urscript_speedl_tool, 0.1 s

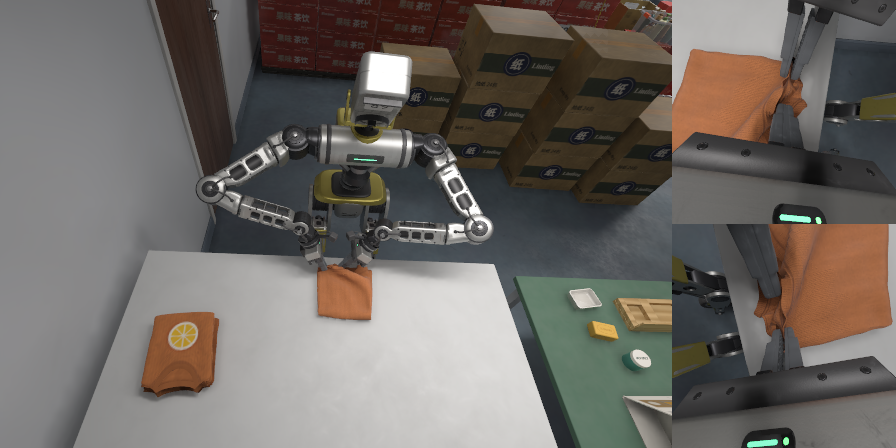R 60 1058 640, 41 89 -21, 2 -24 -97, 5. L 127 1052 644, -57 80 -21, -2 24 97, 0. Base. Camera 1892, 8 78 62, 100 -10 0

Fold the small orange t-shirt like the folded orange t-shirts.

speedl(in_tool([0.000, 0.000, 0.000, 0.00, 0.00, 0.00]), a=5) # right
rq_move(251) # right
speedl(in_tool([-0.013, -0.005, -0.083, -0.12, -0.37, -0.08]), a=5) # left
rq_move(225) # left
set_base([0.000, 0.000, 0.00])
